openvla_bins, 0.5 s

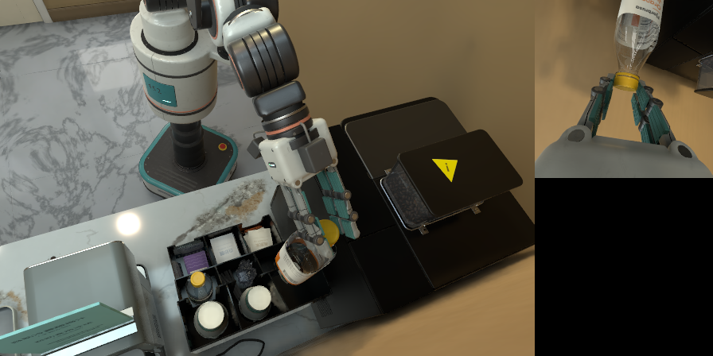R 90 77 499, 38 88 28, 81 -46 36, 39. Camera 1039, 14 -45 -88

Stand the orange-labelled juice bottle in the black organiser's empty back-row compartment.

141 145 130 124 141 154 63
